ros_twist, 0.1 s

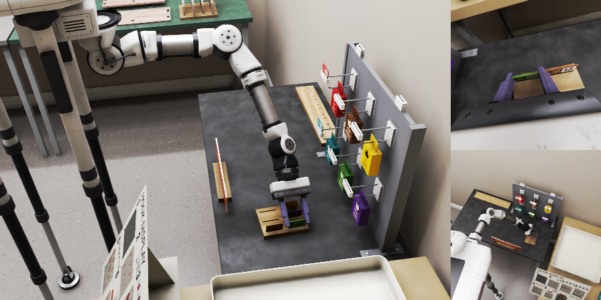R 684 -447 760, -6 -77 -64, -100 8 0, 49. Base. Camera 289 -1301 1769, 17 76 -62, 97 -26 -5

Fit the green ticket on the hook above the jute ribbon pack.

twist: {linear: {x: 0.000, y: 0.000, z: 0.030}, angular: {x: 0.00, y: 0.00, z: 0.00}}
gripper: {position: 0.044}
cmd_vel: {linear: {x: 0.000, y: 0.000}, angular: {z: 0.00}}
